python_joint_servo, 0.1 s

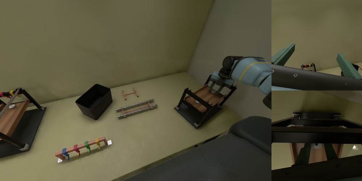R joints 87 66 -73 43 86 -81 -141, 463 -692 139, 0 0 -100, -89 -45 0, 33. L joints 92 112 -35 137 -108 36 27, 405 402 619, 99 -12 -7, -13 -92 -37, 110. Torso joints 459. Base. Head -20 44. Camera 158 -28 639, 68 -25 -70, -34 -94 0
right.servo_j([1.512, 1.148, -1.267, 0.756, 1.508, -1.405, -2.454])
right.gripper.move(0.033)
left.servo_j([1.603, 1.946, -0.604, 2.390, -1.888, 0.633, 0.469])
left.gripper.move(0.110)
torso.move(0.459)
base.move(0.000, 0.000, 0.000)
head.move(-0.348, 0.769)

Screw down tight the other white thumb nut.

right.servo_j([1.500, 1.146, -1.247, 0.757, 1.497, -1.407, -2.881])
